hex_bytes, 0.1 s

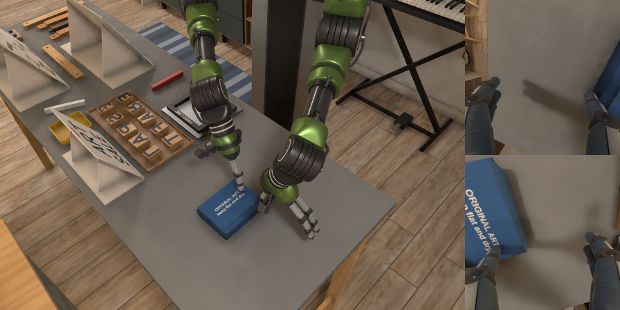R -48 788 662, -7 99 9, -58 -11 81, 126, tips 0 -76 145, 12 74 147, -12 73 147. L 105 794 501, 19 97 -15, -76 24 60, 126, tips 0 76 145, 12 -74 147, -12 -74 147. Base. Camera 845, -3 74 67, 100 3 0

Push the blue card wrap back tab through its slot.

7FA80A7F4800800800000800800800800800800800800800800800800800800800005800800800800800800800800800800800800
